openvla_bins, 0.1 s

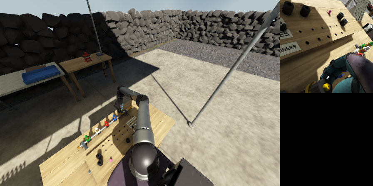R -200 185 1000, 0 73 68, -26 66 -71, 25, tips 16 26 124, 23 66 125, 5 66 125, -10 43 56, -22 42 51. Base. Camera 887, 0 -74 -68

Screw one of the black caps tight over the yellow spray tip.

128 128 128 127 142 141 27 128 128 128 128 128 128 128 128 128 128 128 128 128 128 128 128 128 128
